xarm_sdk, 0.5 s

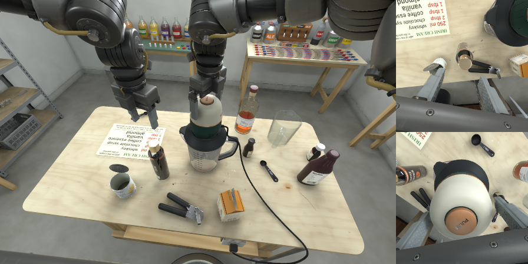R 561 15 329, 0 0 -100, 80 -60 0, 110. L 473 194 334, -1 -1 -100, -37 -93 1, 60. Base. Head 5 49. Camera 129 7 693, 66 6 -75, 9 -100 0
right.set_servo_cartesian([561.1, 14.5, 328.7, -179.8, -0.1, 53.3])
right.set_gripper_position(848)
left.set_servo_cartesian([473.3, 194.0, 334.4, 179.6, 0.2, -21.6])
left.set_gripper_position(461)
base.move(0.0, 0.0, 0.0)
head.move(4.9, 48.6)

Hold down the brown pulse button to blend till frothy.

right.set_servo_cartesian([561.8, 14.8, 385.5, -179.8, -0.1, 53.3])
right.set_gripper_position(850)
left.set_servo_cartesian([472.8, 194.3, 334.7, 179.6, 0.2, -21.6])
